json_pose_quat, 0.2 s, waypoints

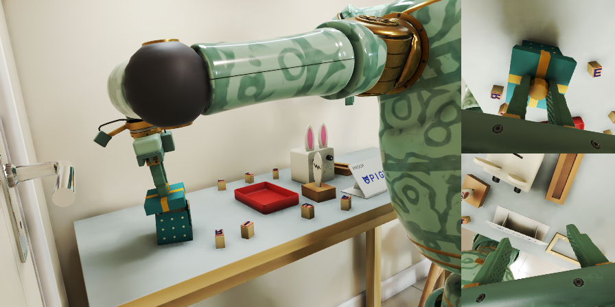R 421 -73 236, 0 0 -100, 65 -76 0, 75. L 386 502 113, 5 -14 -99, 94 -34 9, 23. Base. Camera -261 661 313, 88 -44 -21, -46 -88 -9
{"right": {"position": [0.421, -0.073, 0.236], "rotation": [0.001, 0.937, 0.348, 0.002], "gripper": 0.075}, "left": {"position": [0.386, 0.502, 0.113], "rotation": [0.072, 0.817, 0.571, -0.020], "gripper": 0.023}, "base": [0.000, 0.000, 0.000]}

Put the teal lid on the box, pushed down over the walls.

{"left": {"position": [0.389, 0.494, 0.106], "rotation": [0.072, 0.817, 0.572, -0.019], "gripper": 0.020}}
